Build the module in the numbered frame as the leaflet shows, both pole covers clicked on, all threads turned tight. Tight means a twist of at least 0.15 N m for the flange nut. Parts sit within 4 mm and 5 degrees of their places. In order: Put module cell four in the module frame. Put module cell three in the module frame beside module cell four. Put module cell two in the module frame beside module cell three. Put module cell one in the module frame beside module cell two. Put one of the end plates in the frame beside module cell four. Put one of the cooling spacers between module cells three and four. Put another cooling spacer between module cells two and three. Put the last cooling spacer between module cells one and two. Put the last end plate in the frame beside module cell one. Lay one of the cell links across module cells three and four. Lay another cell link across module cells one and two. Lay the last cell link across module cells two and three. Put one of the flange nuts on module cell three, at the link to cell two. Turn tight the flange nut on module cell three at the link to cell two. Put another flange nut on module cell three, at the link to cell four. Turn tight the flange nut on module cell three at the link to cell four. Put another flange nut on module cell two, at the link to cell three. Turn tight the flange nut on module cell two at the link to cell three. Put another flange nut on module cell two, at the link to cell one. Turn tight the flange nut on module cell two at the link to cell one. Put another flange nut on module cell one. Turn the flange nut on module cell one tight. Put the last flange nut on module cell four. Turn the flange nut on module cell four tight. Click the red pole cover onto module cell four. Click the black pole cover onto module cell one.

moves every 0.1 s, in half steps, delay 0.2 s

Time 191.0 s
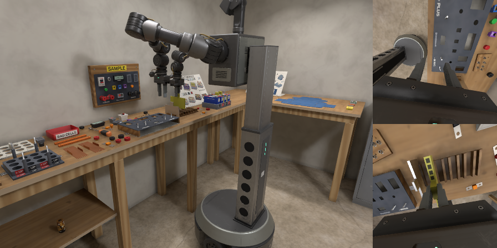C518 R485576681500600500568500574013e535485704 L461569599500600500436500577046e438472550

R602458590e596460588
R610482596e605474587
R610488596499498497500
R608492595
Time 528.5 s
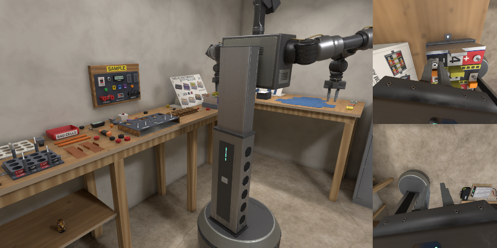C518 R730579601500600500590500456027e736485545 L573592783500600500568500427014e554503728

L501496498500364500500
L501498498500364500500e499506502
L500498500500366500500e499500502
L500500500500366500500e501496503
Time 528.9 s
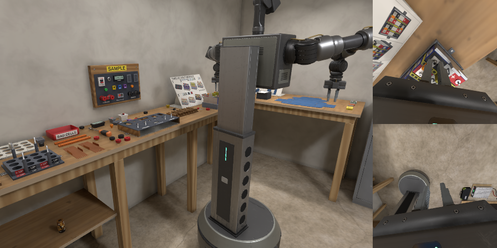C518 R730579601500600500590500456027e736485545 L573591783500600500598500519014e553506728

L500500500500366500500
L500498500498364499500e504498501
L500500500498364499500
L500500500499366502500e504498500
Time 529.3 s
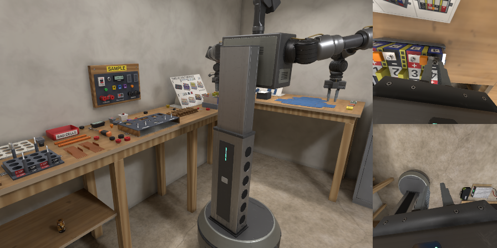C518 R730579601500600500590500456027e736485545 L573591783500600500547500588014e553506728

L501500498499366502500
L499502497500366500500e497498501
L498506499500364500500e500502500
L498510499500364500500
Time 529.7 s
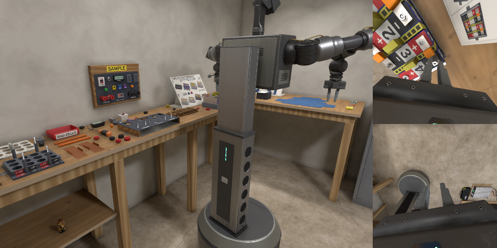C518 R730579601500600500590500456027e736485545 L573591783500600500472500596014e554506728

L500510500500364500500e501510503
L502500501500380500500e500498500
L500500500500410500500
L501498498500446500486
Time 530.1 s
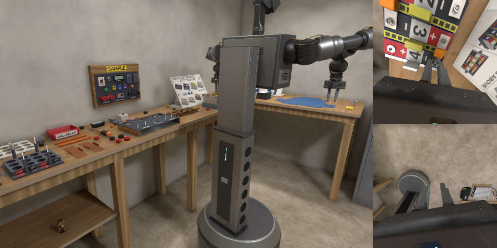C518 R730579601500600500590500456027e736485545 L573592783500600500408500540014e554507728

L498498499500476500500
hold
hold
L500500500500524500500
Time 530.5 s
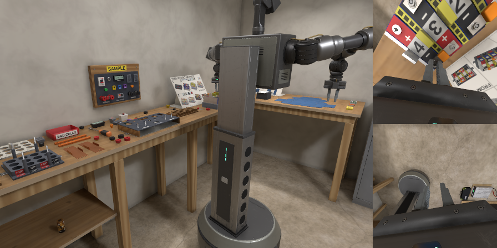C518 R730579601500600500590500456027e736485545 L573592783500600500401500517009e554507728

L500500500500570500500
L500500500500608500500e499482504
L500500500500624500500
L500500500500626500500
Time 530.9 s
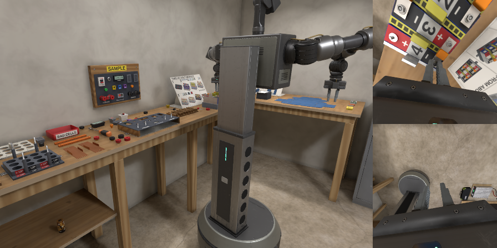C518 R730579601500600500590500456027e736485545 L573592783500600500415500552009e554506728

L500500500500626500500
L500500500500626500500
L500500500500626500500e501494498
L500500500500626500500
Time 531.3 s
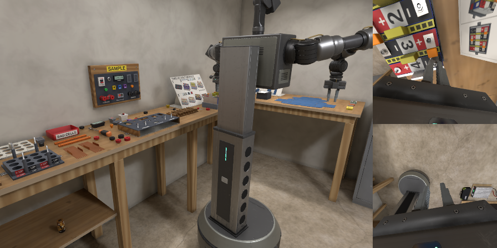C518 R730579601500600500590500456027e736485545 L573592783500600500492500600009e554502728

L500500500500626500500e501504498
L500500500501626498500
L500500500501628498500e496506500
L500500500501628498500
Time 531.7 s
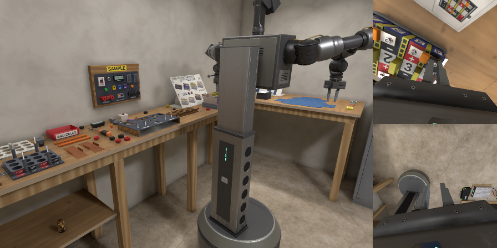C518 R730579601500600500590500456027e736485545 L573592783500600500560500580009e554502728

L500500500500626500500e503506503
L500500500500626500500
L500500500500626500500e503504499
L500502500500628500500
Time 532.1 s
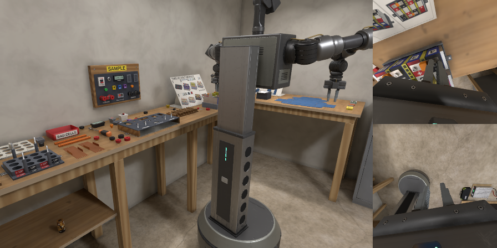C518 R730579601500600500590500456027e736485545 L573592783500600500600500509009e554502728

L500502500500626500500e499504502
L500502500501626498500
L500502500501626498500e495504502
L500502500500602500500
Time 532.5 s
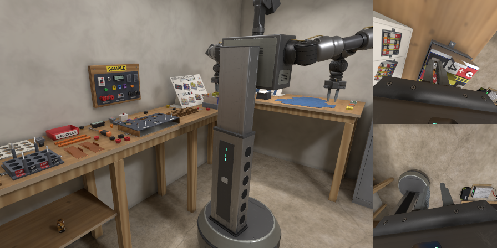C518 R730579600500600500590500456027e736486545 L573592783500600500573500432009e554502728

L500502500500558500500
hold
hold
hold
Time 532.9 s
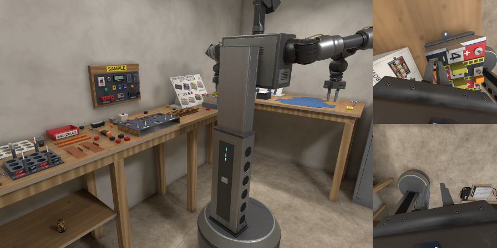C518 R730579600500600500590500456027e736485545 L573592783500600500535500406009e554502728

L500500500500500500510
L500500500500500500505
hold
hold
hold
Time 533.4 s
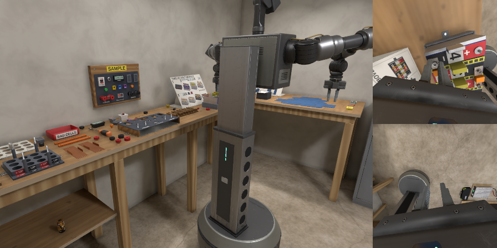C518 R730579601500600500590500456027e736485545 L573592783500600500534500406019e554502728

hold
L500500500500492500500
L500498500500450500500
L500494500500404500500
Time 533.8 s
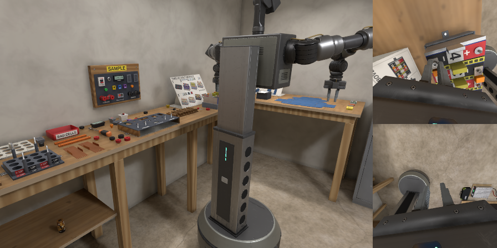C518 R730579601500600500590500456027e736485545 L573592783500600500536500407014e554502728

L498492499500372500500
L501492498500366500500
L501496498500364500500
L501498498500366500500e502508501
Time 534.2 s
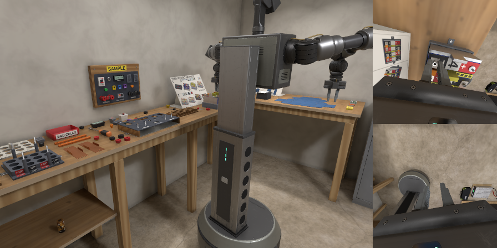C518 R730579601500600500590500456027e736485545 L573591783500600500589500454014e553504728

L500500500500364500500e502504501
L500500500498364499500e504498501
L500500500498366499500
L500496500500366500500e499498502
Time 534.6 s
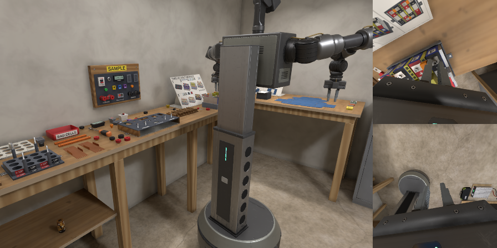C518 R730579601500600500590500456027e737485545 L573591783500600500587500550014e554506728

L500498500499364502500e503498499
L500500500499364502500
L501502498500364500500e497502501
L501500498500366500500
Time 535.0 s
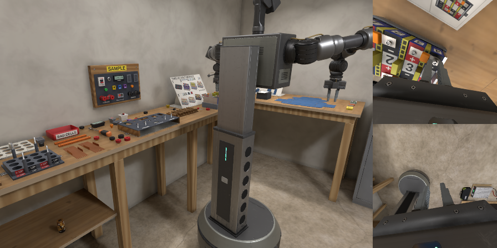C518 R730579600500600500590500456027e736485545 L573591783500600500516500599014e554506728

L498506499500366500500e500500500
L498512499500364500500e502506501
L500508500500364500500e498502499
L500504500500370500500e500502500
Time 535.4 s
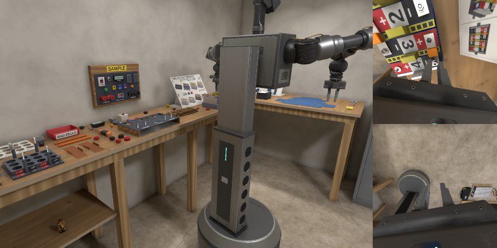C518 R730579600500600500590500456027e736485545 L573592783500600500442500581014e554506728

L500500500498396499500
L500498500500428500486
L501500498500462500500
L501500498500484500500
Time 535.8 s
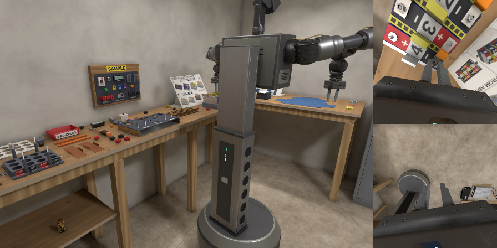C518 R730579601500600500590500456027e736485545 L573592783500600500402500520009e555507728

hold
L501500498500508500500
L501500498500548500500
L501500498500590500500e497484503
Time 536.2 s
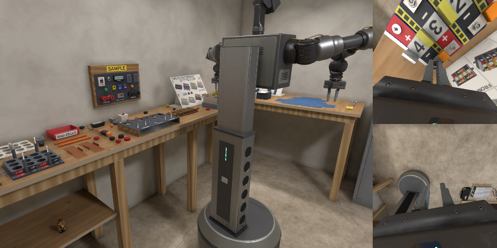C518 R730579601500600500590500456027e736485545 L573592783500600500402500518009e554507728

L501500498500618500500
L501500498500626500500
L500500500500626500500
L498500499500628500500
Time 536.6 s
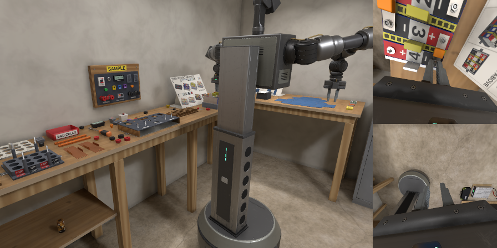C518 R730579601500600500590500456027e736485545 L573592783500600500443500582009e553504728

L500500500500628500500
L500500500500628500500e503496503
L500502500500626500500
L500502500500626500500e501504498
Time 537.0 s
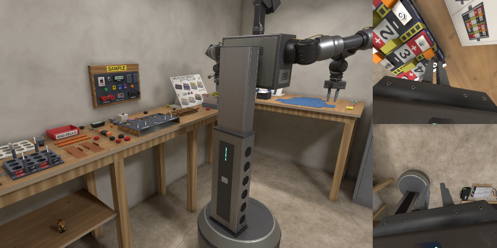C518 R730579600500600500590500456027e736485545 L573593783500600500523500597009e554502728

L500502500500626500500e501504498
L500502500500626500500e501506498
L500502500501628498500
L500502500501626498500e495500502
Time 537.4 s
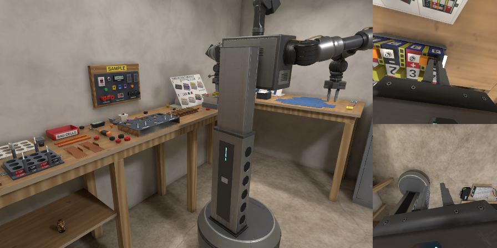C518 R730579600500600500590500456027e736485545 L573593783500600500588500548009e554503728

L500502500501626498500
L500502500500628500500e501506498
L500502500500628500500
L500502500500628500500e501504498
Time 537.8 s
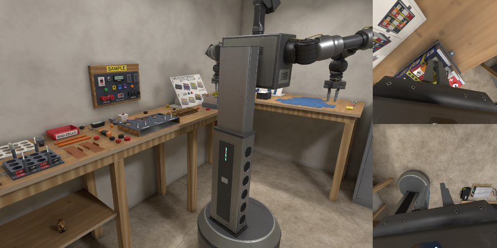C518 R730579600500600500590500456027e736485545 L573593783500600500597500478009e553502728

L500502500500628500500
L500502500500620500500e499504502
L500502500500580500500
hold
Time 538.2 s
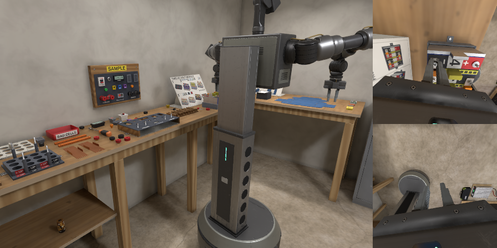C518 R730579600500600500590500456027e736485545 L573593783500600500542501409009e553502728

hold
L502502501498500499500
hold
hold
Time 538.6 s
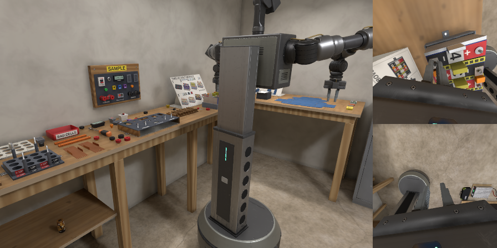C518 R730579600500600500590500456027e736485545 L573593783500600500534500406009e554502728

hold
L500502500500498500510
L500502500500498500505
hold
hold
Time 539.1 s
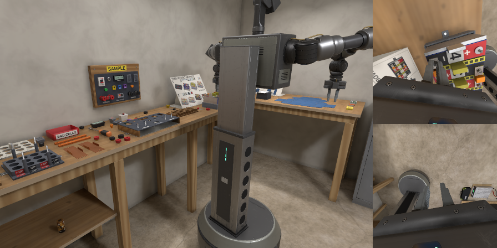C518 R730579600500600500590500456027e736485545 L573593783500600500534500406011e554503728

hold
L501498498
L501496498500474500500
L500494500500426500500
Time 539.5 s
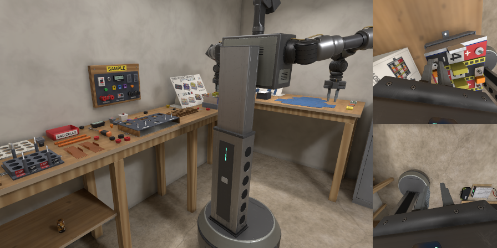C518 R730579600500600500590500456027e736485545 L573593783500600500535500406014e554503728

L499492502500386500500
L500492500500368500500
L500492500500366500500
L498496499500366500500
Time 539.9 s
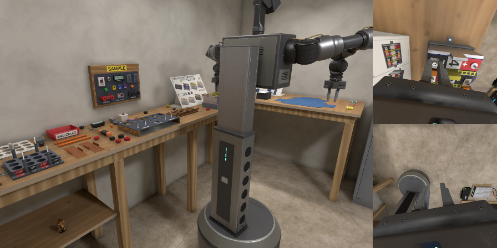C518 R730579601500600500590500456027e736485545 L573591783500600500589500454014e554504728

L500498500500366500500e497502501
L500500500499364502500
L503498499499366502500e504496500
L501500498500364500500
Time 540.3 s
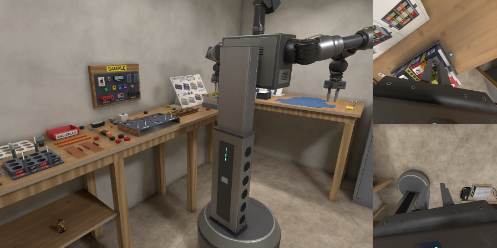C518 R730579601500600500590500456027e736485545 L573591783500600500592500540014e554506728

L501500498500364500500e496494500
L498500499500364500500
L500498500500366500500e502496501
L500500500500366500500e500502500
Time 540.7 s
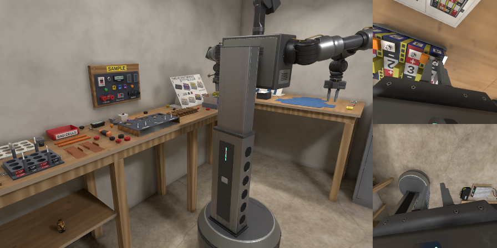C518 R730579601500600500590500456027e736485545 L573591783500600500537500593014e553506728

L500504500500364500500e500500500
L500510500498364499500
L500510500498364499500e508506501
L500508500500364500500e500500500
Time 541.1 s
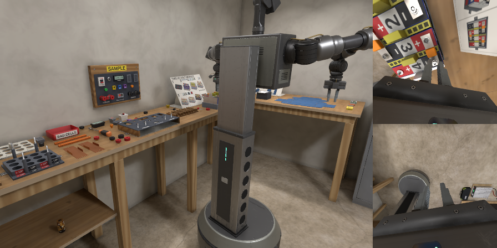C518 R730579601500600500590500456027e736485545 L573592783500600500442500581014e554506728

L501502498500382500500e495498502
L499500497500410500500
L498500499500446500486
L498500499500476500500
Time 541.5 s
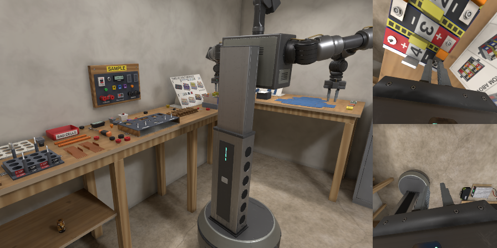C518 R730579601500600500590500456027e736485545 L573593783500600500404500527014e554507728

hold
hold
L500500500500500500500
hold
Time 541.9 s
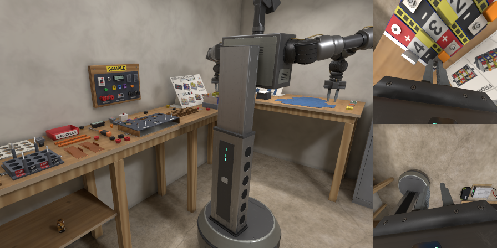C518 R730579601500600500590500456027e736485545 L573593783500600500401500517009e554507727

L500500500500524500500
L500500500500570500500e497486501
L500500500500608500500
L500500500500624500500
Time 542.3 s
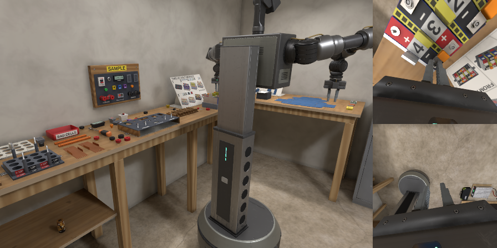C518 R730579601500600500590500456027e736485545 L573593783500600500406500534009e554507728

L500500500500626500500
L500500500500628500500
L500500500502626501500
L500500500500626500500e500492500
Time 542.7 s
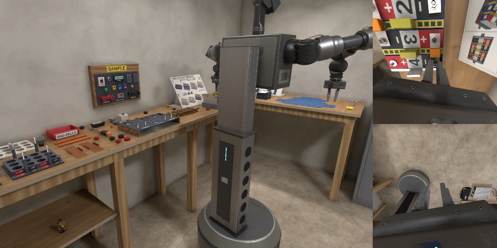C518 R730579601500600500590500456027e736485545 L573593783500600500462500592009e554504728

L500500500500626500500e501500498
L500500500500628500500
L500500500501626498500e497502501
L500500500501626498500
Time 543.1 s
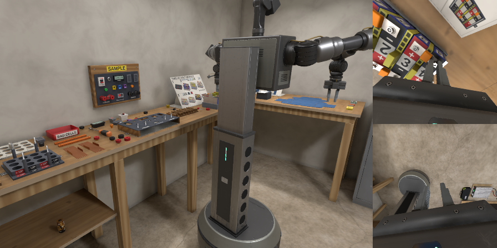C518 R730579601500600500590500456027e736485545 L573593783500600500552500585009e554503728

L500500500501626498500e497504497
L500500500500626500500
L500500500500628500500e501504498
L500500500500628500500
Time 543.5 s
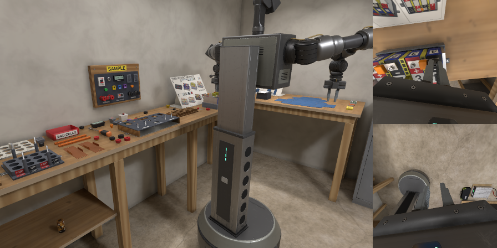C518 R730579601500600500590500456027e736485545 L573593783500600500598500519009e554503728

L500500500501628498500e494504498
L500500500501626498500
L500500500501626498500e496504500
L500500500500626500500
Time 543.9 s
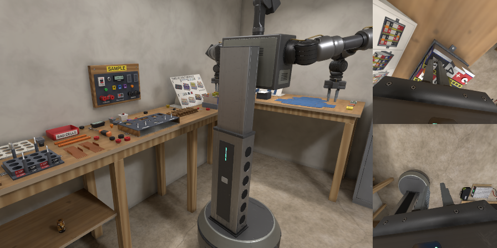C518 R730579601500600500590500456027e736485545 L573593783500600500585500448009e554503728

L500500500500602500500e500504500
L500500500500558500500
hold
hold
